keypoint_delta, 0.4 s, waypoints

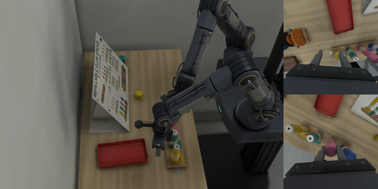R 156 1294 956, -16 98 -11, -56 0 83, 35. L 87 1248 769, 0 100 0, 21 0 98, 55. Base. Camera 1430, 1 77 64, 100 -1 0

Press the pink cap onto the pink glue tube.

R481501489528505528539506513 L500500500 B500500500
